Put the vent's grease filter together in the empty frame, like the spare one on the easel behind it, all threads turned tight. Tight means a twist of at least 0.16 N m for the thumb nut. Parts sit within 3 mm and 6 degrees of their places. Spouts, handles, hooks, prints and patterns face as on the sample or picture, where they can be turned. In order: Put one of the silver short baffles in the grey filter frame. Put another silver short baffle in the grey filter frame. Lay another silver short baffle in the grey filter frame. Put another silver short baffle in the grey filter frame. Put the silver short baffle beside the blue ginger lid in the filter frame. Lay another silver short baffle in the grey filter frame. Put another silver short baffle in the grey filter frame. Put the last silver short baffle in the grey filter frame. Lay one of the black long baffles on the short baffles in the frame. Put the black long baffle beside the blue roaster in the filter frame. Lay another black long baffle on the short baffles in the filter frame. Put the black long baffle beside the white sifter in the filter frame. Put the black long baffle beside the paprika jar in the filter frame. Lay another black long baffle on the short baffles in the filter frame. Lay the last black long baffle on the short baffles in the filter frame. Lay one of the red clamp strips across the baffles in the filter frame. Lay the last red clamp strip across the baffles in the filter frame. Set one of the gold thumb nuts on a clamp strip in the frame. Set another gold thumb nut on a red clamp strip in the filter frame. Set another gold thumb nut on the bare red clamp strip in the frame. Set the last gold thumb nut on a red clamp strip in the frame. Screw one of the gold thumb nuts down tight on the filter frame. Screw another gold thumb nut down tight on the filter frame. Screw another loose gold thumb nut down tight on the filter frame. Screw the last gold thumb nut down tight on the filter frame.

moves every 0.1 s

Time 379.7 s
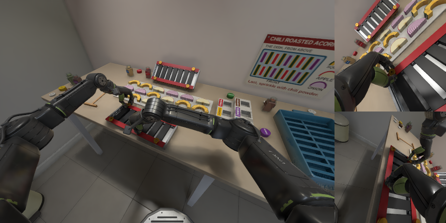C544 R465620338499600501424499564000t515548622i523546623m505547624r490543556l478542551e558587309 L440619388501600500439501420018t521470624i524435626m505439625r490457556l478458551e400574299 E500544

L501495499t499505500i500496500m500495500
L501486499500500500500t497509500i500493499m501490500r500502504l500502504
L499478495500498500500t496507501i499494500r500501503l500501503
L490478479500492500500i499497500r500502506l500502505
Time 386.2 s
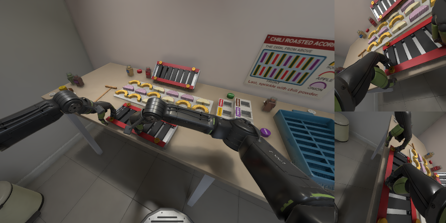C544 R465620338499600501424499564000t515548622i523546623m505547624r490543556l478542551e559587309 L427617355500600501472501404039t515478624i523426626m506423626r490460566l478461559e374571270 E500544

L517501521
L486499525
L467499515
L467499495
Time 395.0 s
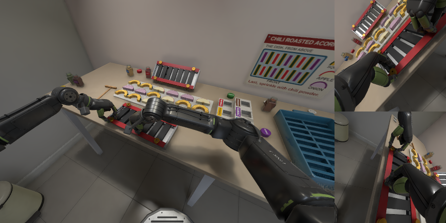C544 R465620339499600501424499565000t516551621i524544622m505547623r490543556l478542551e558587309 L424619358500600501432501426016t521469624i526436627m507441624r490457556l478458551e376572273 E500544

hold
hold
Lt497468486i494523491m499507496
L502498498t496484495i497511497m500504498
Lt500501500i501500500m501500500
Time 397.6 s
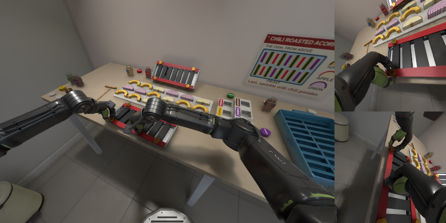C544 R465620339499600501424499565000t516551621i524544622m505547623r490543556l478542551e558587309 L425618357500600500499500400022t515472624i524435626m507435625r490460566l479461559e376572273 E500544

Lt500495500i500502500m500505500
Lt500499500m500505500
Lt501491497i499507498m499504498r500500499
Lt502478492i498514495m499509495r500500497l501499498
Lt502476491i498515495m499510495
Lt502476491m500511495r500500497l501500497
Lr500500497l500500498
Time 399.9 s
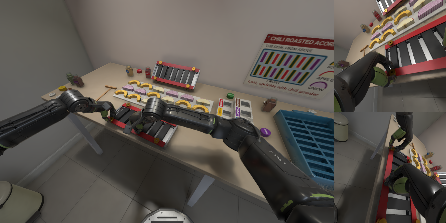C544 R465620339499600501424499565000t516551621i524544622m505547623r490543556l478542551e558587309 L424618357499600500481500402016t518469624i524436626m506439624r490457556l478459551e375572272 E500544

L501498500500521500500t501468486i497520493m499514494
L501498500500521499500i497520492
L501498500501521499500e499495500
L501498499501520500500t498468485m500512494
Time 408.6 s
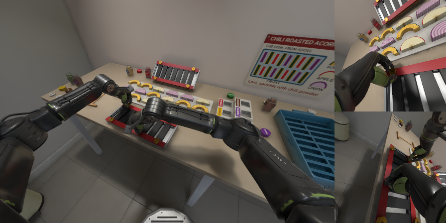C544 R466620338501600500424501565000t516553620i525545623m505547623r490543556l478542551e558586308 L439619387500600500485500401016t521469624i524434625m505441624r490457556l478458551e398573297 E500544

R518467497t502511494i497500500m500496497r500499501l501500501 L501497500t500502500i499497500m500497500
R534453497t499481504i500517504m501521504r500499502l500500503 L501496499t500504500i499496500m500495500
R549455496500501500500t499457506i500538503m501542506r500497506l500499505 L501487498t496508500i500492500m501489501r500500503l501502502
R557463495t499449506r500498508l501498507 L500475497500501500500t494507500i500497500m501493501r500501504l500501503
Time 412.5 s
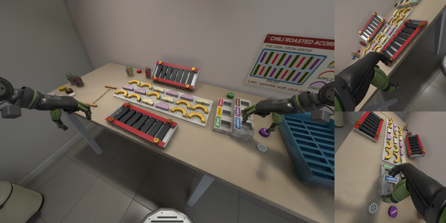C544 R588597330500600499429500570070t515504624i523589625m506590625r490540566l478539559e632561246 L408594330499600500429499429070t515496624i524411625m506411625r490460566l479460559e365559246 E500544

done
